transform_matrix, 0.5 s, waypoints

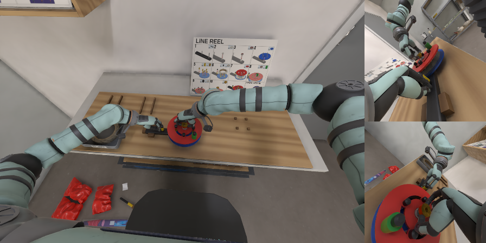R 445 28 80, 2 1 -100, 18 98 1, 12, tips 13 22 91, 15 55 92, 5 37 53. L 443 159 39, 8 -29 -95, -25 92 -30, 0, tips 12 -43 102, 19 -46 105, 4 -40 103. Base. Camera 124 6 587, 56 6 -83, 8 -100 -1
right matrix: -0.984 0.177 0.017 0.445 0.177 0.984 0.008 0.028 -0.015 0.011 -1.000 0.080; gripper: 0.012; thumb: 0.013 0.022 0.091; index: 0.015 0.055 0.092; middle: 0.005 0.037 0.053
left matrix: -0.965 -0.249 0.081 0.443 -0.262 0.922 -0.287 0.159 -0.004 -0.298 -0.955 0.039; gripper: 0.000; thumb: 0.012 -0.043 0.102; index: 0.019 -0.046 0.105; middle: 0.004 -0.040 0.103
base: 0.000 0.000 0.000

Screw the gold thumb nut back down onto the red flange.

right matrix: -0.988 0.157 0.008 0.447 0.157 0.988 0.006 0.028 -0.007 0.007 -1.000 0.079; gripper: 0.013; thumb: 0.013 0.020 0.091; index: 0.015 0.057 0.092; middle: 0.005 0.036 0.053
left matrix: -0.965 -0.251 0.073 0.442 -0.261 0.928 -0.266 0.160 -0.001 -0.276 -0.961 0.023; thumb: 0.014 -0.047 0.100; index: 0.017 -0.038 0.103; middle: 0.003 -0.038 0.103
